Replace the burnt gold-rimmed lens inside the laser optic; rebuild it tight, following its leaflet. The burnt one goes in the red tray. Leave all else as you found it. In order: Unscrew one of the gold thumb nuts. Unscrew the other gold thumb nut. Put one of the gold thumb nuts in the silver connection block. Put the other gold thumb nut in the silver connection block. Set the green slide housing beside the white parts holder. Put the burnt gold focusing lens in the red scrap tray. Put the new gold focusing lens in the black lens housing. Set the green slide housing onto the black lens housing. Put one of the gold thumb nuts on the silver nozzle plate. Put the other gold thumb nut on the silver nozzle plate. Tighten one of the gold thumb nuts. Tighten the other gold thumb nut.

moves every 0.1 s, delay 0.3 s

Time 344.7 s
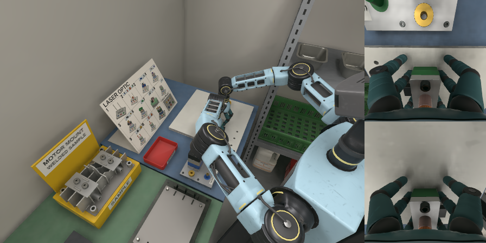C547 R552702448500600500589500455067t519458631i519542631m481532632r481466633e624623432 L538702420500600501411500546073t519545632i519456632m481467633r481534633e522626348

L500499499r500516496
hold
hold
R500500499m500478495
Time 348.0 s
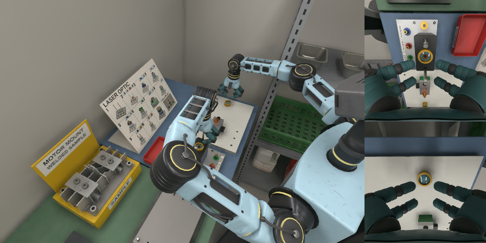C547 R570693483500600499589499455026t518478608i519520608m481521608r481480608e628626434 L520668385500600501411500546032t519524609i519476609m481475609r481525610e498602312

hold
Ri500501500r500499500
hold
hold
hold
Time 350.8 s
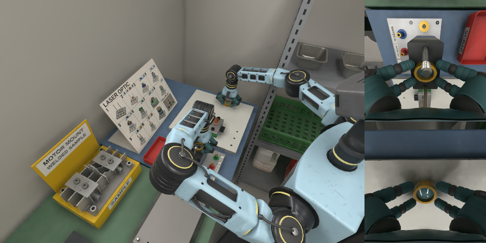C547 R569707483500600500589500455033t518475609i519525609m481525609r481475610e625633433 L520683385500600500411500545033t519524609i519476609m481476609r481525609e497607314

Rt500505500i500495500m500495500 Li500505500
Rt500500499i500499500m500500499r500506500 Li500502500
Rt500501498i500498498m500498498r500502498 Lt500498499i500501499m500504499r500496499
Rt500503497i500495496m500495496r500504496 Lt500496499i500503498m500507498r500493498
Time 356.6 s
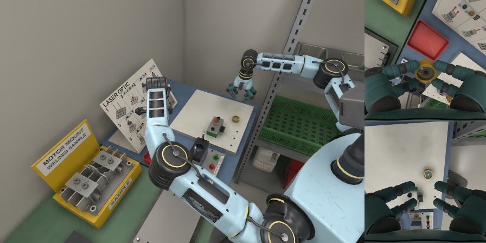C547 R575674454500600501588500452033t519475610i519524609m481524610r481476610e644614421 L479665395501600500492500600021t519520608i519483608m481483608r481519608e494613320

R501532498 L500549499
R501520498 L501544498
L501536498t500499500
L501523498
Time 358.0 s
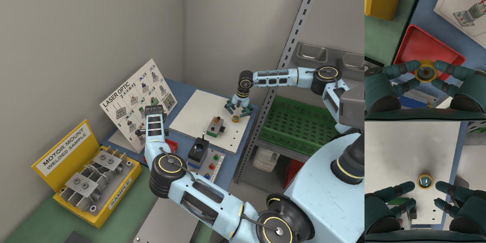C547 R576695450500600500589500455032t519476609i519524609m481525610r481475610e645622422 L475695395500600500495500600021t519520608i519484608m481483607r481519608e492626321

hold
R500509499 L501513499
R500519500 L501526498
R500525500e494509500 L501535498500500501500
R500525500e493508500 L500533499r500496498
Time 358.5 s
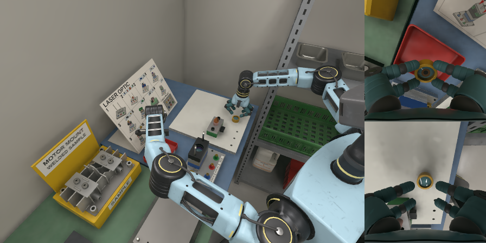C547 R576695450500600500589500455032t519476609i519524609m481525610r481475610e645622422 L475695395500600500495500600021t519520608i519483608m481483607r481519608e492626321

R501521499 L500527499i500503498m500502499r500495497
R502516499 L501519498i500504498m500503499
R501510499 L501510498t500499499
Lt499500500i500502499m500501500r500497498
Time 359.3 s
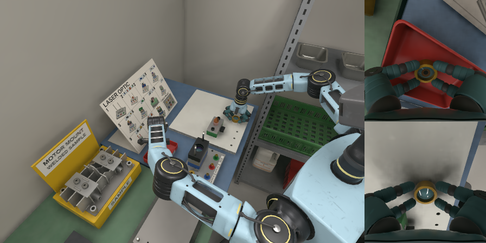C547 R575707451500600500589500455032t519476609i519524609m481525610r481475610e642626422 L475710395500600500495500600020t518520608i519484608m481483608r481519608e494633323

Rt500505500i500495500m500496500r500504500
hold
Rt500505500i500495500m500496500r500504500
Rt500505500i500495500m500494500r500506500
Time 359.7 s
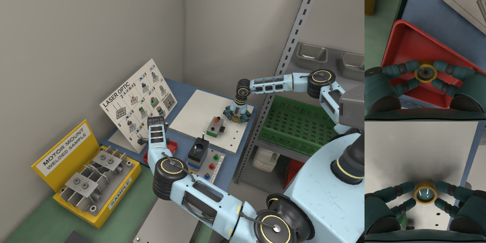C547 R575707451500600500589500455032t519476609i519524609m481525610r481475610e642626422 L475710395499600500495500600021t519520608i519484608m481483608r481519608e494633323

Rt500505500i500495500
Rt500500499i500499500m500499500r500506500
Rt500501498i500498498m500498498r500502498
Rt500503497i500495496m500495496r500504496
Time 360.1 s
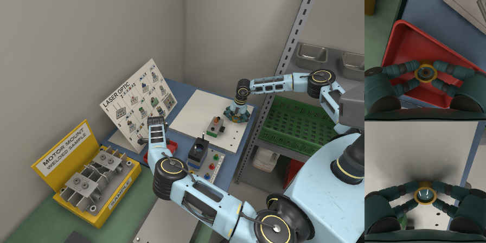C547 R575707451500600500589500455020t519482610i519518610m481520610r481480610e642626422 L475710395499600500495500600021t519520608i519484608m481483608r481519608e494633323

Rt500504498i500494496m500493496r500505496
Rt500503499i500496497m500495497r500504497
Ri500496498
hold
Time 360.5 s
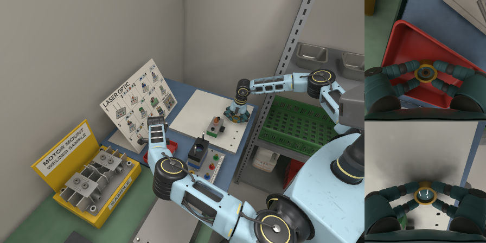C547 R575707451500600500589500455018t519483608i519517609m481519609r481482609e642626422 L475710395499600500495500600021t519520608i519484608m481483608r481519608e494633323

hold
R501490499 Li500501500m500501500r500498500
R501479499m500495497r500505497 L501500499500501500500i500499500m500499500r500499500
R501462499 Lt500502500i500498500m500498500r500502500
R500448499i500495497 L501500499500500500500t500503500i500498500m500498500r500502500
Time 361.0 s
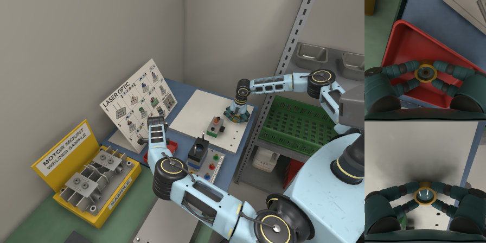C547 R575707451500600500589500455018t519483609i519517609m481518609r481482609e642626422 L475710395499600500495500600021t519520608i519484608m481483608r481519608e494633323

R500438499t500503498 Lm500498500
R500434498t500504498i500494497m500494497r500506497 L501497499t500501500
R500432497 L501485499t500499500
R498432495 L501471498
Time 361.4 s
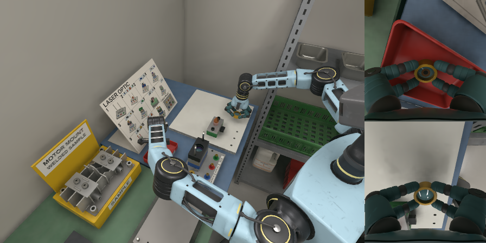C547 R576697451500600500589500455018t519483609i519517608m481518609r481482609e644622422 L475710395500600500496500600024t519522608i519482608m481481608r481521608e494634323

R489440484e490475493 L501454497i500497500m500498500e497476494
R478452471 L502443493500499500500r500501500e495471491
R467469459 L506441485500492499500t500501501i500497501m500498501r500501501e492469482
R461484452 L510447476500484499500m500498501r500502501e490469473
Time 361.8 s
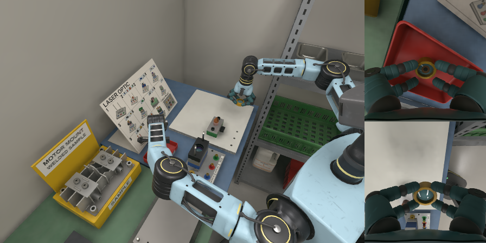C547 R575674450500600500589500455017t519484608i519517608m481518609r481482609e646614421 L476706395499600500495500600025t519522608i519481608m481480608r481521608e493631322

R457494448 L514456465500476499500e487473464
R457498447 L518463457499471499500i500499500
R457500446 L520468451499467499500
R457500447 L521470449499466499500
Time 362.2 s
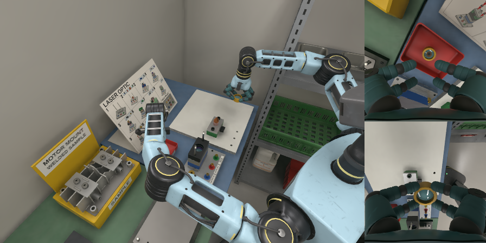C547 R566662439500600500589500455017t519484608i519517608m481518609r481482609e639607418 L477688391499600501487499599028t519523609i519478609m481478609r481522609e490621315

R457500447 L522471449499466499500
R457499447 L522471449499466499500
R457499447 L522471449499466499500
R457500447 L522472450498467499500
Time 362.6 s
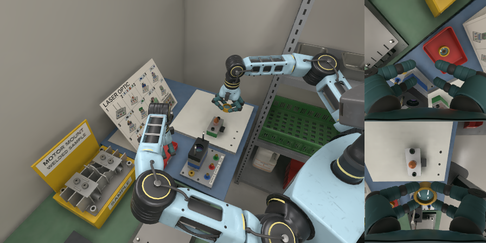C547 R550661421501600500589499455017t519484608i519517608m481518609r481482609e626605415 L483676376499600501453498588030t519523609i519477609m481477609r481523609e486613299

R457500447500501501500 L519476457498471499500
R458502449 L515482467498477499500
R464510455 L510489480499486499500
R472521465 L506495490499493499500
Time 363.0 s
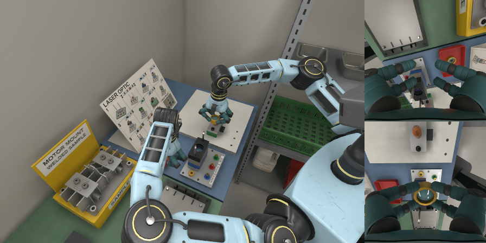C547 R535661403501600500589499455017t519484608i519517608m481518609r481482609e611605407 L490666359499600502422498563030t519523609i519477609m481477609r481523609e485612282

R483529478
R493532490
R499528498 L502499500
R501521500
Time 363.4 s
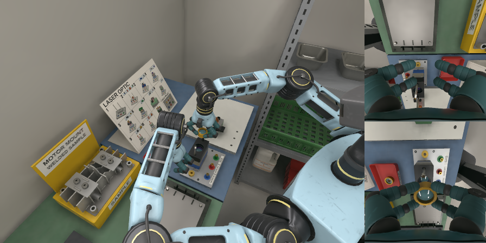C547 R521664387501600500589499454017t519484608i519517608m481518609r481482609e597608397 L493661350499600501411499546030t519523609i519477609m481477609r481523609e485612274

R502516500
R502513500
R502509500
hold
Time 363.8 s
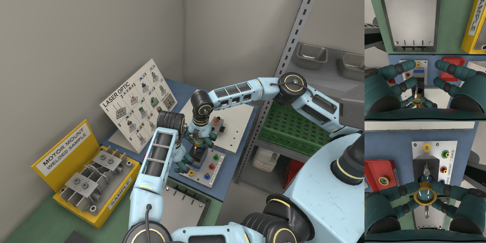C547 R519674385501600500589499454017t519484608i519517608m481518609r481482609e595612396 L494661350500600500411499545030t519523609i519477609m481477609r481523609e485612274

R501500500500500501500
hold
hold
R502499500
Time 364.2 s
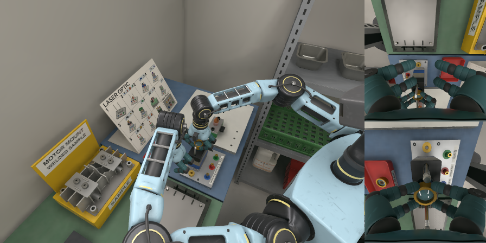C547 R519678385500600500589500454017t519484608i519517608m481518609r481482609e594614396 L494661350500600500411500545030t519523609i519477609m481477609r481523609e485612274

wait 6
L502499500
R502500500 L503499501
R503500501
hold
hold
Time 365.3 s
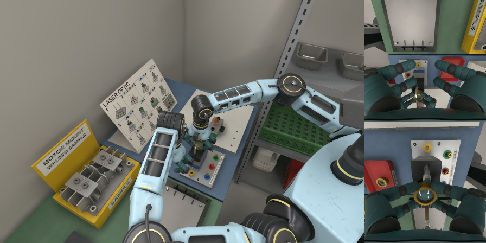C547 R519678385500600500589500454017t519484608i519517608m481518609r481482609e595614397 L494661350500600500411500545030t519523609i519477609m481477609r481523609e485612274

hold
R501499499
hold
R502500499
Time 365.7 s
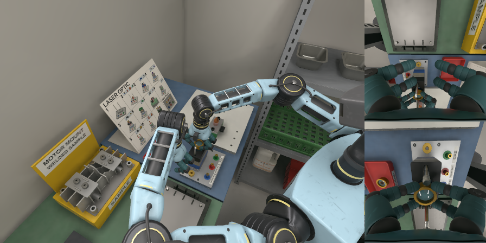C547 R519678385500600500589500454017t519484608i519517608m481518609r481482609e595614397 L494661350500600500411500545030t519523609i519477609m481477609r481523609e485612275

R502502499500499500500
R503504499
R502505498
R502505499e499500498
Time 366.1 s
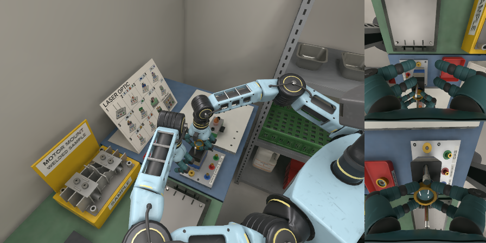C547 R519678385500600500589500454017t519484608i519517608m481518609r481482609e595614397 L494661350500600500411500545030t519523609i519477609m481477609r481523609e485612275

R502505499 Le501497501
R502505500
R502505500500500500500
R502506500
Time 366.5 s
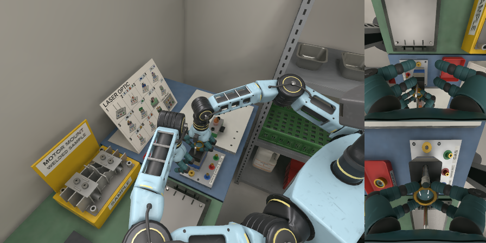C547 R520680385500600500589500455017t519484608i519517608m481518609r481482609e595614397 L494661350500600500411500545030t519523609i519477609m481477609r481523609e485612275

R502506499
R501506499
hold
hold
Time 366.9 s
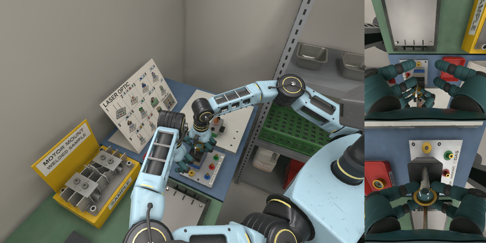C547 R520682385500600500589500455017t519484608i519517608m481518608r481482608e595614397 L494661350500600500411499545030t519523609i519477609m481477609r481523609e485611275

L501499499
hold
hold
R501499500
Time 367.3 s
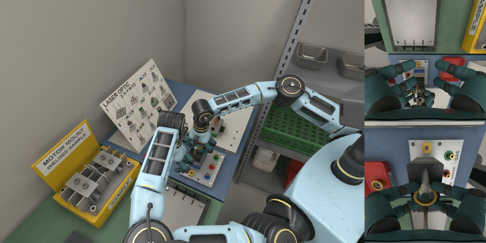C547 R520683385500600500589500455017t519484608i519517608m481518608r481483608e595615397 L494661350500600500411500545030t519523609i519477609m481477609r481523609e485611274

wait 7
R501500499t500502499i500496497m500496498r500503498
R501501498500501500500t500501499i500499499m500499499r500501499
Rt500499500i500501500m500501500r500499500
R501501499500500500500t500497500i500503500m500504500r500496500
Rt500494500i500505500m500505500r500494500
R501500499t500492501i500507501m500507501r500493501
R502494499t500493501i500507501m500506501r500493501
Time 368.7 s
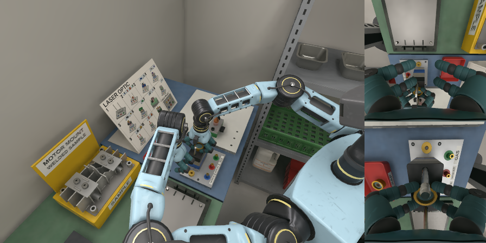C547 R520683385500600500589500454019t519483608i519518608m481519608r481482608e594615397 L494661350500600500411500545030t519523609i519477609m481477609r481523609e485611274

R502485500t500494501i500506501m500505502
R502469500t500498501i500502501m500501501r500499501
R503455501t500500501i500500501m500499500 L503499502
R507449508t500501500i500499500r500501500 L509499511
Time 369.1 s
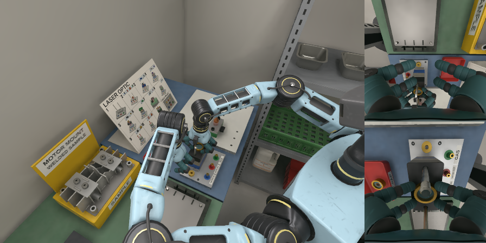C547 R520683385500600500589500455032t519476609i519524609m481525609r481476609e594615397 L494661350500600500411500545030t519523609i519477609m481477609r481523609e485611274

R512452520r500501500 L517499524
R520467537 L527499539
R527483551 L533499550
R532494559 L537500556
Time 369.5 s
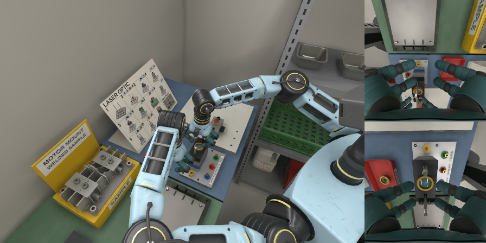C547 R520670385500600500589500455034t519475610i519525610m481525609r481475610e596609397 L495661351500600500411500545030t519523609i519477609m481477609r481523609e485611276

R533498562 L539500558e516486562
R533499561 L539499558e521488562
R534499561 L539499558
R534500561 L539499558
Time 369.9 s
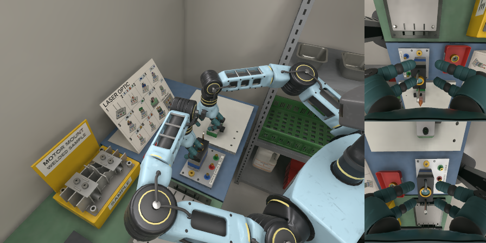C547 R528661401500600500589500454032t519476609i519524609m481524609r481476609e605606403 L504661366499600499411500545030t519523609i519477609m481477609r481523609e487606292

R534500562 L539500558
R533502561500499499500 L539500558
R532505559 L539500558
R527518549 L539502558
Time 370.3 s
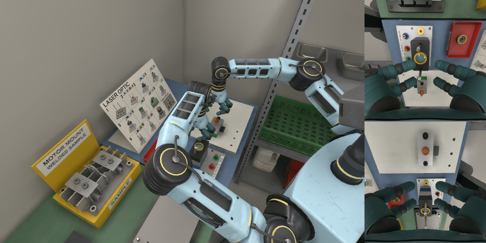C547 R539661422500600500589500455032t519476609i519524609m481524609r481476609e615607411 L517661386499600499411500545030t519523609i519477609m481477609r481523609e495603314

R520533537 L537507555
R512545522 L530520545
R506551509 L522534533
R502548501e499517503 L512546518
